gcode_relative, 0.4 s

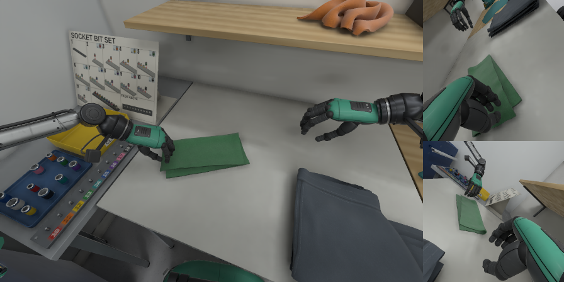R 502 -219 930, 10 39 -92, 18 90 40, 34, tips 14 22 124, 21 71 126, 4 71 125, -12 72 122, -27 74 109. L 422 216 842, 6 -9 -99, -24 97 -10, 6, tips 13 -37 124, 23 -58 126, 2 -57 126, -13 -57 121, -28 -57 110. Base. Head 8 42. Camera 138 12 1287, 64 10 -76, 14 -99 -2

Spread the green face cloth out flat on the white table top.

T1 G91 G1 X0.0 Y0.0 Z0.0 A0.0 B0.0 C0.0 S33.9
T2 G91 G1 X-0.7 Y5.5 Z-4.1 A-1.6 B-0.6 C-1.3 S28.9
T2 M100 (thumb) 0.6 13.9 0.6
T2 M100 (index) -1.6 -14.1 -0.7
T2 M100 (middle) 0.2 -14.9 -0.6
T2 M100 (ring) 1.0 -14.1 -0.1
T2 M100 (little) -1.5 -14.0 0.0
